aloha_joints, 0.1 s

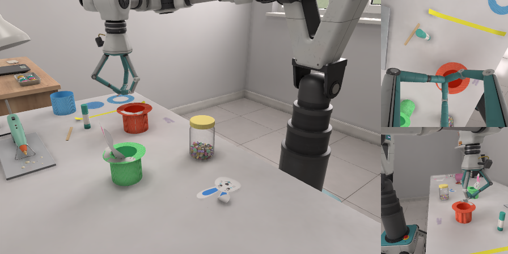R joints 81 60 -75 96 -99 91 42, 550 -289 101, 2 0 -100, -99 12 -2, 0, tips 0 -4 167, 4 2 168, -5 4 168. Torso joints 264. Base. Camera 816 581 413, -46 -78 -42, -86 51 0
[1.411, 1.039, -1.313, 1.671, -1.719, 1.587, 0.732, 0.00, 0.000, -0.004, 0.167, 0.004, 0.002, 0.168, -0.005, 0.004, 0.168, 0.264, 0.000, 0.000, 0.000]

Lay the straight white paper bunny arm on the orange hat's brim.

[1.380, 1.047, -1.322, 1.645, -1.727, 1.558, 0.704, 0.00, 0.000, 0.003, 0.163, -0.006, -0.004, 0.162, 0.004, -0.002, 0.162, 0.264, 0.000, 0.000, 0.000]
